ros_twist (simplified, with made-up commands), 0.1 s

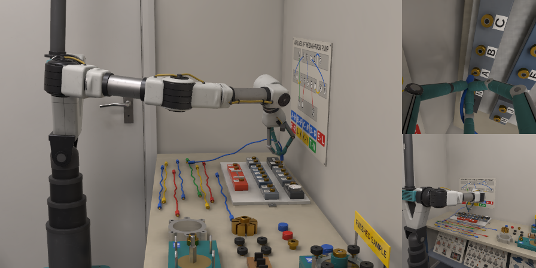R 799 -36 96, 27 40 -88, -92 37 -12, 1, tips 0 -9 199, 5 2 197, -5 3 200. Base. Camera 350 -1933 583, 8 97 -21, 100 -8 0

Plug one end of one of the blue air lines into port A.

twist: {linear: {x: 0.007, y: 0.012, z: -0.017}, angular: {x: 0.00, y: 0.00, z: 0.00}}
gripper: {position: 0.000}
thumb: {thumb_x: 0.000, thumb_y: 0.000, thumb_z: 0.000}
index: {index_x: 0.000, index_y: 0.000, index_z: 0.000}
middle: {middle_x: 0.000, middle_y: 0.000, middle_z: 0.000}
cmd_vel: {linear: {x: 0.000, y: 0.000}, angular: {z: 0.00}}
